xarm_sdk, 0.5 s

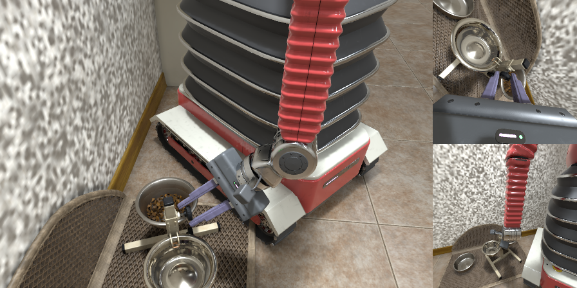R 204 -430 244, -50 -48 -72, -80 -6 60, 33. Camera 587 -665 819, -59 47 -65, 63 78 -1
arm.set_servo_cartesian([203.5, -429.8, 244.4, 140.5, -20.5, -69.4])
arm.set_gripper_position(221)

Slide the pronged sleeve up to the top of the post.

arm.set_servo_cartesian([206.1, -431.7, 245.7, 132.4, -7.8, -61.5])
arm.set_gripper_position(201)
